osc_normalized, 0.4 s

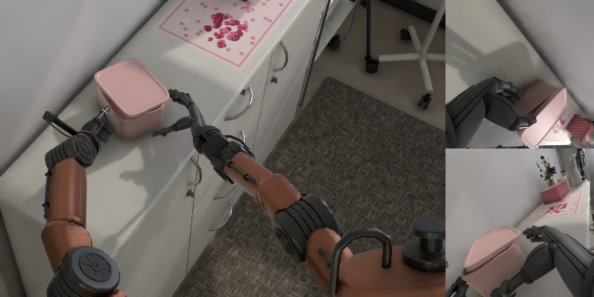R 767 103 61, 48 84 -24, 87 -50 0, 81, tips 13 -22 97, 17 99 99, 3 100 99, -11 101 96. L 768 234 76, 77 -64 -1, -14 -19 97, 39, tips 13 -14 105, 17 -65 105, 3 -65 105, -11 -65 102. Camera -241 346 1365, 55 -22 -81, -26 -96 8

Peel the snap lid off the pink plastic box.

[0.003, -0.009, 0.052, 0.000, 0.000, 0.000, -1.00, 0.000, 0.000, 0.000, 0.000, 0.000, 0.000, 0.000, 0.000, 0.000, 0.000, 0.000, 0.000, 0.001, 0.021, 0.045, -0.050, 0.015, 0.028, -0.05, 0.000, 0.000, 0.000, 0.000, 0.000, 0.000, 0.000, 0.000, 0.000, 0.000, 0.000, 0.000]
